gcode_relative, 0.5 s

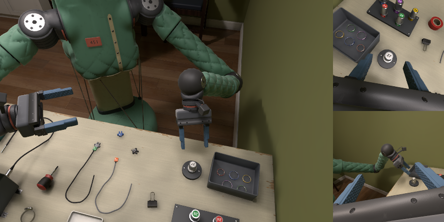R 638 -169 330, 3 100 -7, 100 -2 7, 110. L 764 158 122, 62 -18 -77, -29 -96 0, 68. Camera 1108 -82 810, -58 23 -78, 38 93 0

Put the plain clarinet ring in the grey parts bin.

T1 G91 G1 X-0.3 Y0.5 Z0.2
T2 G91 G1 X14.5 Y-7.9 Z-16.2 A0.1 B1.1 C0.9 S67.6
